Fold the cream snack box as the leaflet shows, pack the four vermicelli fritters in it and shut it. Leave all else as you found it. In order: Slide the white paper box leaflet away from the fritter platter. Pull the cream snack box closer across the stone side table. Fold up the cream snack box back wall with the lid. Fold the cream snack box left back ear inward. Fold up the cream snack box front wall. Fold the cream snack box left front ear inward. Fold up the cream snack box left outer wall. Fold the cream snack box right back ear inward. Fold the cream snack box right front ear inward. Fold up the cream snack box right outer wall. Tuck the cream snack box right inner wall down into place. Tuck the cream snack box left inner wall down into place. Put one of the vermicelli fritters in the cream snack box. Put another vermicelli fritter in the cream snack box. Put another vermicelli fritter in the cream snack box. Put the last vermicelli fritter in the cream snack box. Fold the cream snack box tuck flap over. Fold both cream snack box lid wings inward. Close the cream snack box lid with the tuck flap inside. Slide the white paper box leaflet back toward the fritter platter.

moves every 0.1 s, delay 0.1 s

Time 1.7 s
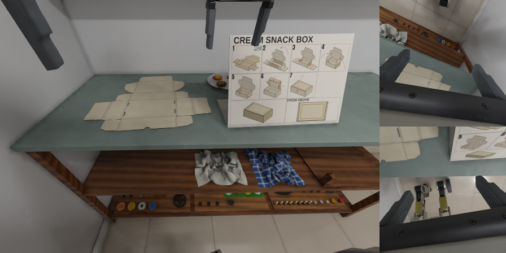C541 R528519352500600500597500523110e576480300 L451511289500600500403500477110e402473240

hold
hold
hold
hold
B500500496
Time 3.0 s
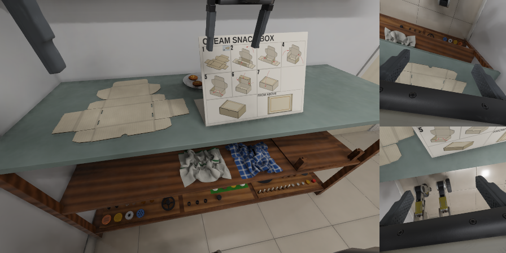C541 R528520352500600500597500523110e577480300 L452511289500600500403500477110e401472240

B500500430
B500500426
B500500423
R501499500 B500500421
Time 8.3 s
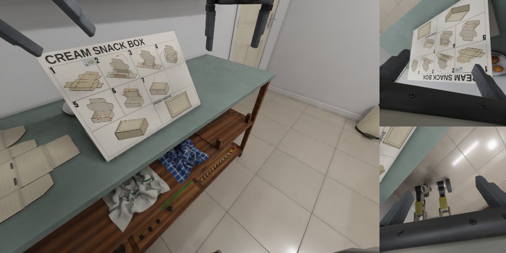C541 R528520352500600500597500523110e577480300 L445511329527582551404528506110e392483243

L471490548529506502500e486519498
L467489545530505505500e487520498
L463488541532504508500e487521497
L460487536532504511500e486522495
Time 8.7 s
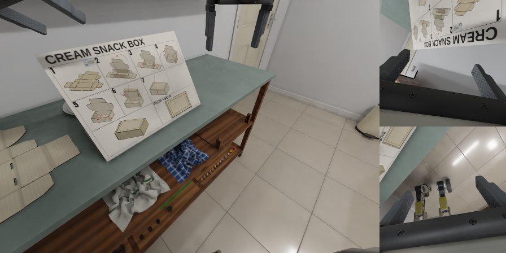C541 R528520352500600500597500523110e577480300 L432507349530554578405516525110e386491243

L457486529533503514500e487523495
L456485522534501518500e488522493
L457483514534500523500e490520492
L460479506535500529500
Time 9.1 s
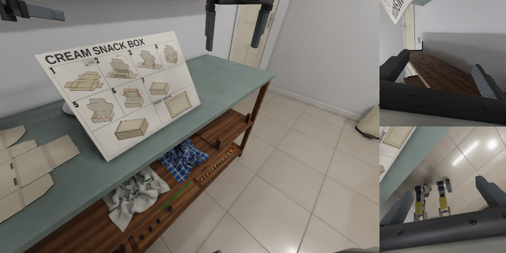C541 R528520352500600500597500523110e577480300 L413501361525517595406479528110e381501240

L466476497535501534500
L476476489533501536500
L487478484531501537500
L495486482527502537500
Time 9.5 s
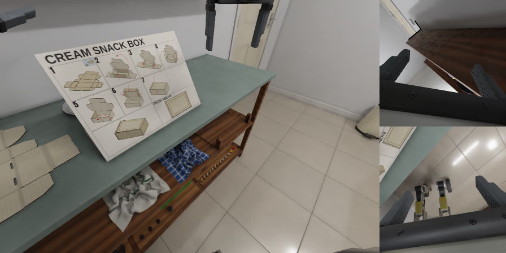C541 R528520352500600500597500523110e576480300 L401491359527481594433426504110e377507236

L502492480524503537500
L506500478521504536500
L508509478518505535500e497508493
L508515479515506535500e497509493
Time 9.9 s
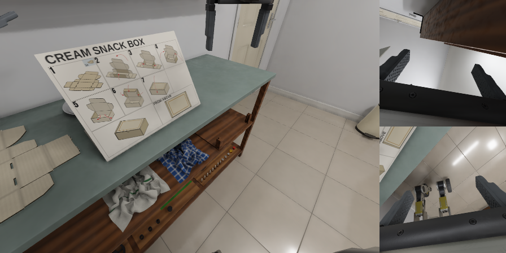C541 R528520352500600500597500523110e576480300 L402489350547470583481405476110e376511232

L508523480513507534500
L507528480511507532500
L505533480508508530500
L502534481506508528500
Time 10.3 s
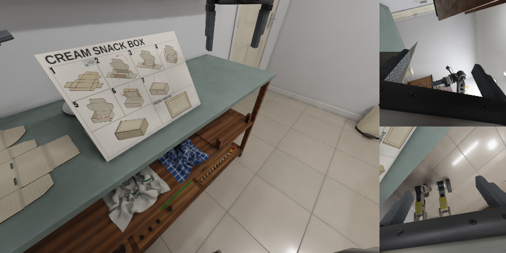C541 R528520352500600500597500523110e577480300 L405500341567484573525413458110e375514229

L499535482505508526500
L497535482503508524500
L495534483502507522500
L493531484501507519500
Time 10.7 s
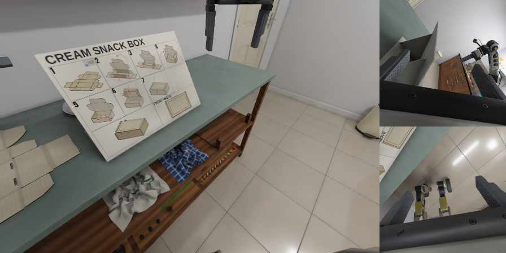C541 R528520352500600500597500523110e577480300 L404515332577508564550431448110e374516227

L492529486500507517500
L493526487499506514500
L493522489499504512500e499506497
L493517490499503510500
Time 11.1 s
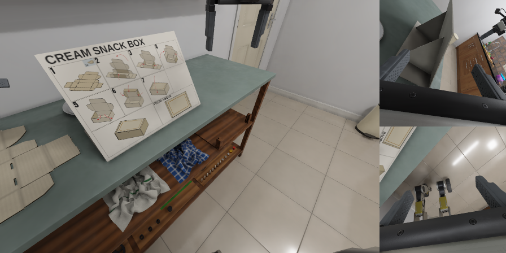C541 R528520352500600500597500523110e577480300 L401527326578527557560444443110e374517225

L495513493498503507500
L497508496499502504500
L499504498500501502500
hold
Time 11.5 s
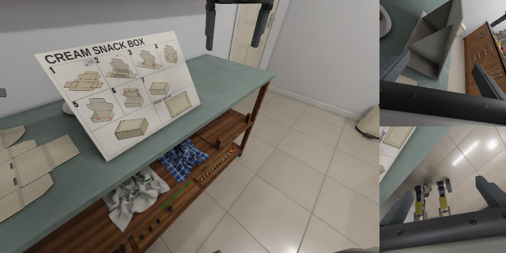C541 R528520352500600500597500523110e576480300 L399532323577535554563450441110e374518224

hold
L519510502500500500465
L537519504499500500460
L541521505499500500460
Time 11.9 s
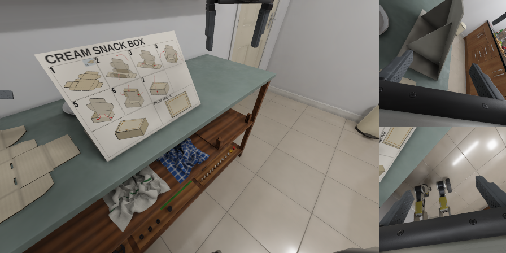C541 R528520352500600500597500523110e577480300 L405536324577535553563450441084e374519224

L537519507500501500468
L532517510
L529515513500500500495
L528514515
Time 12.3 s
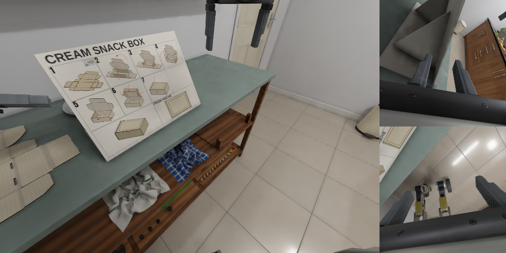C541 R528520352500600500597500523110e577480300 L420543328578535552563449441032e374519226

L526513516500500500491e503494519
L520510514
L513506510
L506503505
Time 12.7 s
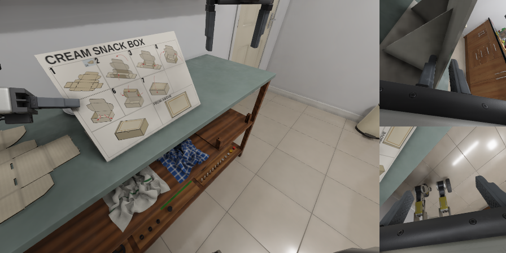C541 R528520352500600500597500523110e576480300 L430549334578536552563449441024e375518234

hold
hold
L499500500500500500476
hold
L500500500
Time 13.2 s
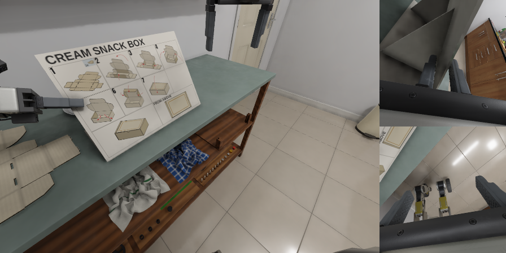C541 R528520352500600500597500523110e577480300 L431549335577536552563449441011e375518236

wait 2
L502501501
L504501503
L507501506
L508501508
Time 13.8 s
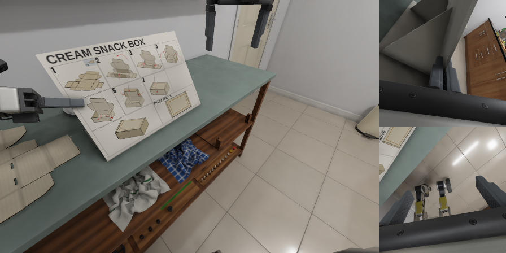C541 R528520352500600500597500523110e577480301 L432549335577535552563450441003e375518237

L506501506
hold
hold
hold
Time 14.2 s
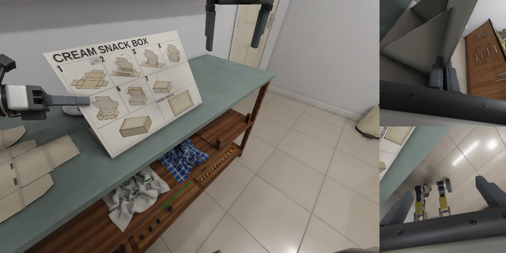C541 R528520352500600500597500523110e577480301 L434549338577535553563450441003e376518239

L506501506
L511501511
L515501516
L518501520
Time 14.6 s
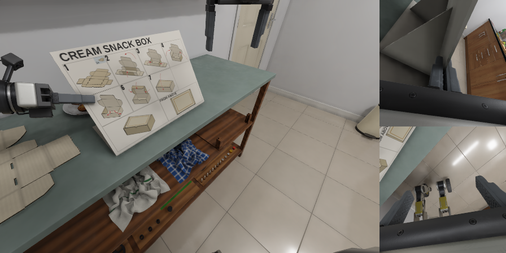C541 R528520352500600500597500523110e577480301 L437549341577535553563450441003e377517242

L524501525
L529501530
L533501535e522494540
L536501539
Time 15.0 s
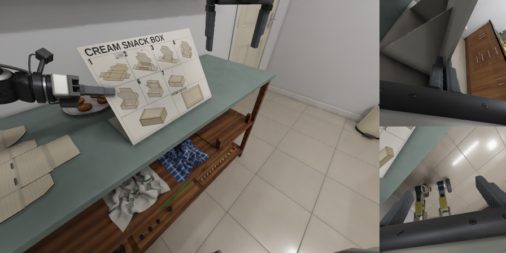C541 R528520352500600500597500523110e577480301 L448549352577535553563450441003e382516254

L539501541
L540501542
L539502541
L538502540
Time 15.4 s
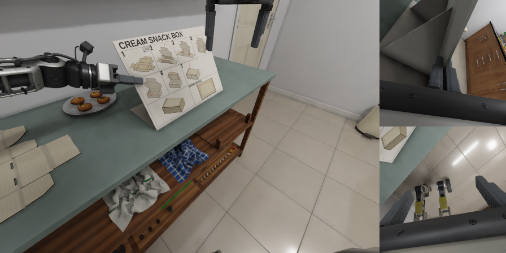C541 R528520352500600500597500523110e577480301 L464549370578535552563450441003e395516273

L535502537
L531502533
L526502528
L522502523
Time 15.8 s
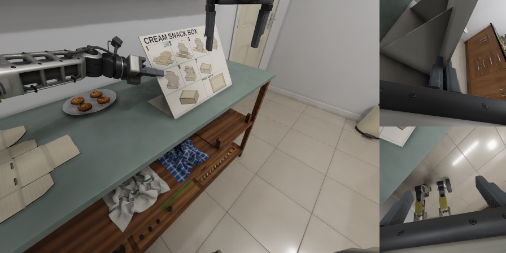C541 R528520352500600500597500523110e577480301 L479549385578535552563450441003e413519287

L517502518
L512502513500499500523
L506502507
hold
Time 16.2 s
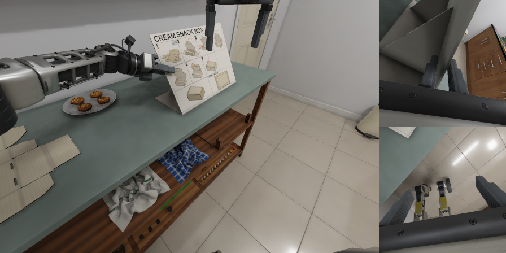C541 R528520352500600500597500523110e576480300 L485550392577536553563450441026e426522293

L499498501
L498498499
L492496495
L482492489
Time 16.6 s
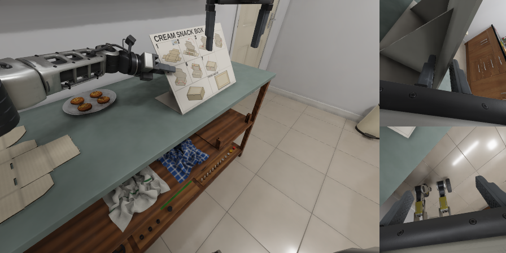C541 R528520352500600500597500523110e576480300 L485549392577535553563450441026e427523293

L469486480
L462483474e457478478
L473487482e472486483
L491496493e491495494
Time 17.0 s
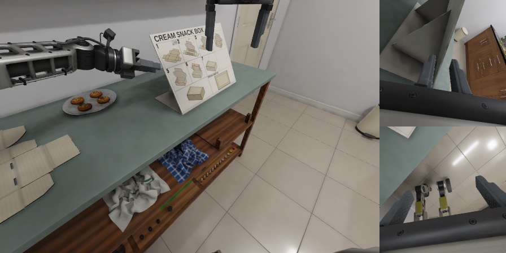C541 R528520352500600500597500523110e577480301 L472543383577535553564450441026e412516286

hold
hold
hold
B500500507
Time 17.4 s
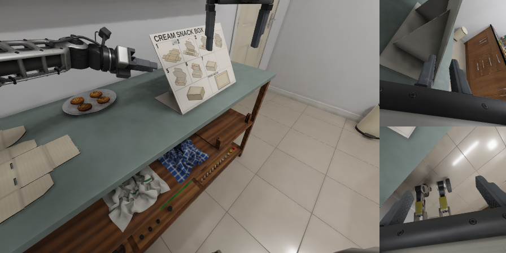C541 R528520352500600500597500523110e577480300 L471543382577535553563450441026e410515284

B502500520
R499500500 B503500535
L498500500 B505500548
R498500500 L498500500 B506500558
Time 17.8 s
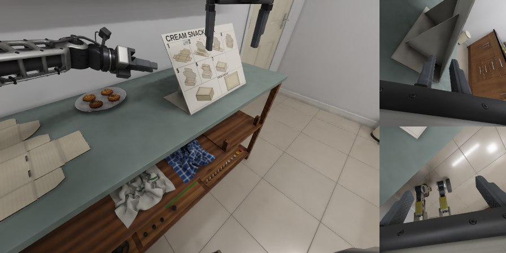C541 R528520352500600500597500523110e578480299 L471543382577536553564450441026e411515286

B506501566
L499500500 B506501571
B507500572
B507500570
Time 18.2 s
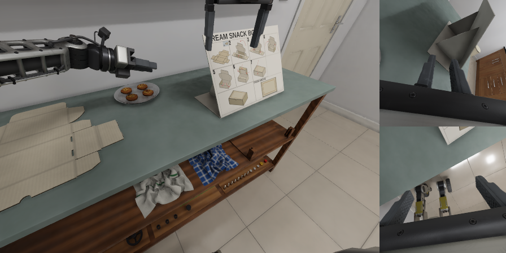C541 R528520352500600500597500523110e579480298 L470543382577535553563450441026e412515286

B506500566
B505501558
B504501548
L501500500 B503500536
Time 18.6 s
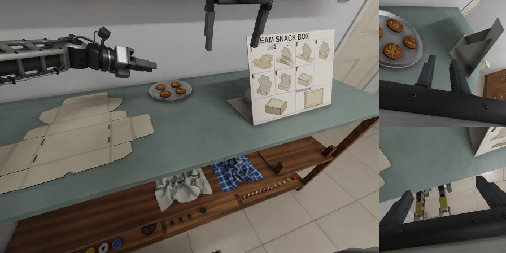C541 R528520352500600500597500523110e578480299 L470543382577535553563450441026e411515286

R501500500 B502500522
R502500500 L502500500
R502500500 L502500500
hold
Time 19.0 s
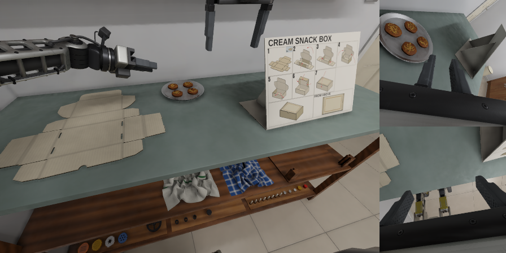C541 R528520352500600500597500523110e576480301 L471543382577535553563450441026e410515284

hold
hold
R472511510506499502479 L478505483504511511496
R445522519511498503460 L456510467508521522492
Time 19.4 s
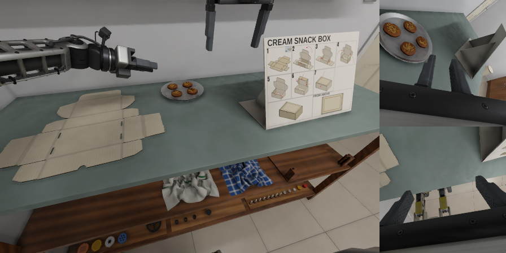C541 R527520353499600501597500523110e576480300 L470543381578537551563452439023e410515284

R435527521513498503500 L443513463509524525500
R439527521513498504482e463505510 L445514465509525525496
R444527520512498504500 L447514467508525524500
R446526519512499504485 L446515469508524524497e492491491
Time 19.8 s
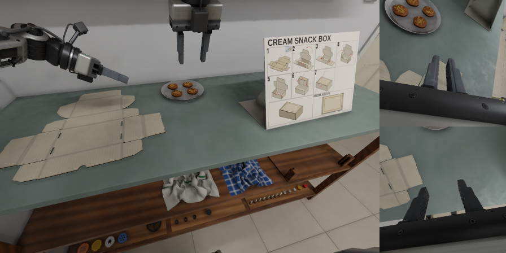C541 R500532362494598519596500527052e562482306 L447548366574560531549483414014e402512278

R449526517511499504500 L446515471508522523500
R453527516511498503488 L447514472507521522500
R457528515510498503500 L446515475507521522500
R460527514509499503489 L444516478508521523497
